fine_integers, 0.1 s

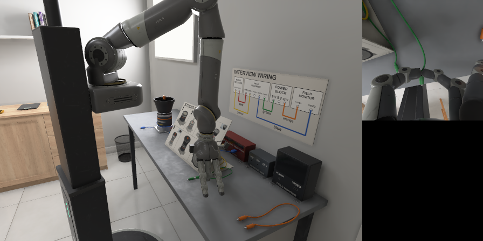R 312 -281 70, -2 -3 -100, -50 -87 3, 0, tips 0 -15 158, 30 124 158, 0 8 160, -30 124 158. Base. Camera -235 -783 579, 61 72 -33, 77 -64 1
31154,-28064,7031,30078,-7978,-213,0,0,-1488,15764,3034,12395,15771,0,830,16022,-3034,12365,15802,0,0,0

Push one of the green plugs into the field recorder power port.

30951,-29224,7876,28277,-12893,-393,0,0,-1169,15599,3034,12657,15574,0,227,15707,-3034,12388,15799,7,0,-1
